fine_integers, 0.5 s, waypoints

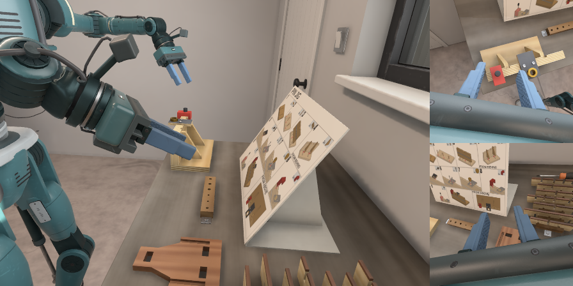R 478 -270 1084, 81 29 -51, 34 -94 1, 39. L 445 328 1084, 49 -30 -82, -55 -83 -2, 50. Base. Camera 504 -650 1240, 6 93 -37, 100 -5 5
47838,-27032,108419,-25499,-4559,-14612,3938,44458,32812,108406,27305,-8365,8730,5000,0,0,0

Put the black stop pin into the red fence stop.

47843,-27025,108413,-25487,-4570,-14589,3938,44412,32839,110549,27281,-8387,8691,5000,8,-13,2
